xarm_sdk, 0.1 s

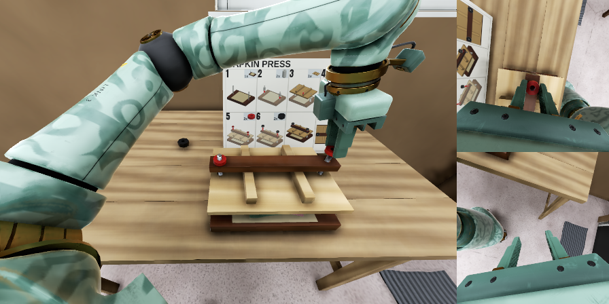R 363 -341 148, 34 25 -91, 87 -45 20, 50. L 554 3 163, 12 -22 -97, -86 -51 1, 25. Base. Head 34 41. Camera 233 47 359, 62 43 -66, 57 -82 0
right.set_servo_cartesian([363.1, -340.7, 148.3, 167.5, -21.7, 67.6])
right.set_gripper_position(388)
left.set_servo_cartesian([553.5, 2.8, 163.3, 179.5, -14.7, -59.0])
left.set_gripper_position(192)
base.move(0.0, 0.0, 0.0)
head.move(34.4, 41.3)

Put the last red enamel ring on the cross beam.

right.set_servo_cartesian([363.1, -340.6, 148.3, 167.5, -21.7, 67.6])
left.set_servo_cartesian([554.1, 2.6, 159.7, 179.5, -14.7, -59.0])
left.set_gripper_position(0)
head.move(34.3, 41.3)
